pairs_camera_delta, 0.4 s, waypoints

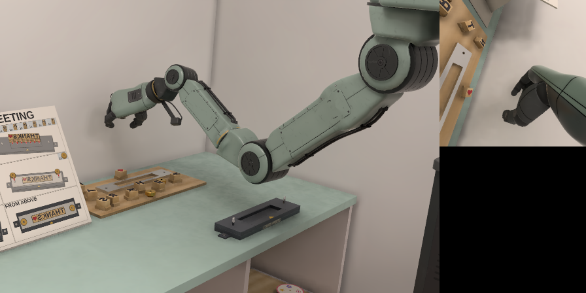R -282 -65 1744, -29 41 87, -95 1 -32, 27, tips 20 25 149, 20 88 150, 8 53 90, -13 48 80. Base. Camera 585, 8 -96 -26

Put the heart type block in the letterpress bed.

position x=-3 y=+58 z=+17 rotation rx=+2.0 ry=-27.8 rz=-7.6 thumb thumb_x=+0 thumb_y=+0 thumb_z=+0 index index_x=+0 index_y=+0 index_z=+0 middle middle_x=+0 middle_y=+0 middle_z=+1 ring ring_x=+0 ring_y=+0 ring_z=+0 | base forward=+0 left=+0 turn_left=+0.0
